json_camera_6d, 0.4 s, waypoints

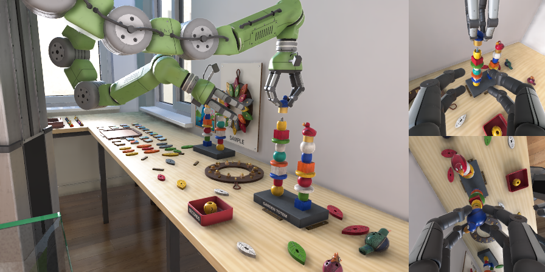R 239 -102 928, -1 98 22, -99 3 -17, 17, tips 18 -15 144, 18 18 145, -18 12 144, -18 -17 145. L 99 -78 938, 86 50 9, -3 22 -98, 42, tips 18 29 146, 18 -29 147, -18 -29 146, -18 29 146. Base. Camera 1191, 1 -98 -22
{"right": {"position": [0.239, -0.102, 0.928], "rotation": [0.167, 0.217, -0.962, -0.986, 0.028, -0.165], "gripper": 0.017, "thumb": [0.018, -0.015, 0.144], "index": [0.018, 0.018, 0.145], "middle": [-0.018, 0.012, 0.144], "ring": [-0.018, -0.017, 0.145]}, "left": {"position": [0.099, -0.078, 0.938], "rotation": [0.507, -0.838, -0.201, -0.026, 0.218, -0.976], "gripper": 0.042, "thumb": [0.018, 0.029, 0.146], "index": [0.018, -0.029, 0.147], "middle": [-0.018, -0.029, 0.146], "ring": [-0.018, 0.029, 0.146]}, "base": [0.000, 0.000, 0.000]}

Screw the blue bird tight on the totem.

{"right": {"position": [0.238, -0.088, 0.931], "rotation": [-0.005, 0.217, -0.976, -1.000, -0.013, 0.002], "gripper": 0.002, "thumb": [0.018, -0.009, 0.142], "index": [0.019, 0.000, 0.137], "middle": [-0.017, 0.007, 0.141], "ring": [-0.017, -0.003, 0.139]}, "left": {"position": [0.099, -0.078, 0.938], "rotation": [0.507, -0.838, -0.201, -0.026, 0.218, -0.976], "gripper": 0.042, "thumb": [0.018, 0.029, 0.146], "index": [0.018, -0.030, 0.146], "middle": [-0.018, -0.029, 0.146], "ring": [-0.018, 0.029, 0.146]}, "base": [0.000, 0.000, 0.000]}
